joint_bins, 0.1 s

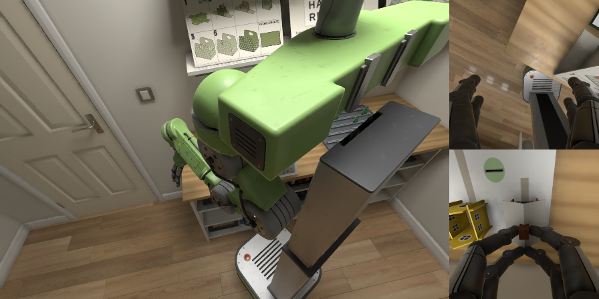R joints -11 48 -5 41 145 97 96, 659 -106 100, 8 -8 -99, 40 92 -4, 11, tips 19 -13 146, 18 14 146, -18 6 146, -18 -7 146. L joints 4 -43 84 69 55 -142 142, 404 220 218, 0 0 -100, 0 -100 0, 126, tips 18 74 147, 18 -74 147, -18 -74 147, -18 74 147. Torso joints 841. Base. Camera -165 368 932, 59 -36 -73, -60 -79 -10

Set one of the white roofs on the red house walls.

128 128 128 129 128 128 128 27 128 126 128 128 130 128 128 130 128 128 126 128 128 128 128 128 128 128 128 255 128 128 128 128 128 128 128 128 128 128 128 128 128 128 128 128
